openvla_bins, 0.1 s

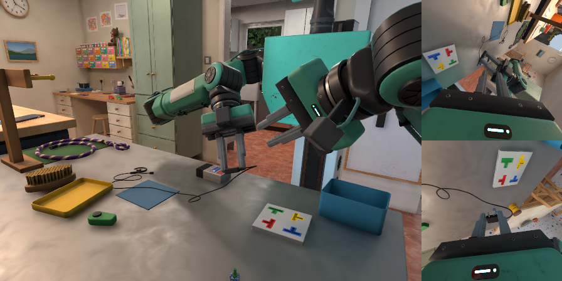R 46 50 518, 7 92 -38, 94 -19 -28, 27. L 96 -14 405, -46 30 84, -52 -85 3, 20. Camera 318, 1 -96 -28

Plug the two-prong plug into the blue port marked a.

130 122 126 115 121 122 44 125 129 130 118 139 138 47
